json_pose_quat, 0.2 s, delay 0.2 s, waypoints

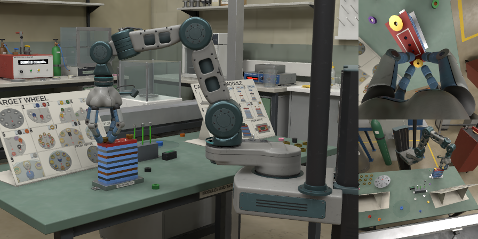R 584 110 1024, 0 0 -100, 19 98 0, 30, tips 0 -25 158, 25 0 157, 0 25 157, -24 0 157. Base. Camera -112 1550 1342, 30 -94 -16, -95 -30 1
{"arm": {"position": [0.584, 0.110, 1.024], "rotation": [0.001, 0.094, 0.996, -0.002], "gripper": 0.030, "thumb": [0.000, -0.025, 0.158], "index": [0.025, 0.000, 0.157], "middle": [0.000, 0.025, 0.157], "ring": [-0.024, 0.000, 0.157]}, "base": [0.000, 0.000, 0.000]}

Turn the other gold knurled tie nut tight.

{"arm": {"position": [0.584, 0.110, 1.021], "rotation": [0.000, -0.285, 0.958, -0.001], "index": [0.023, 0.000, 0.157], "middle": [0.000, 0.024, 0.157], "ring": [-0.023, 0.000, 0.157]}}
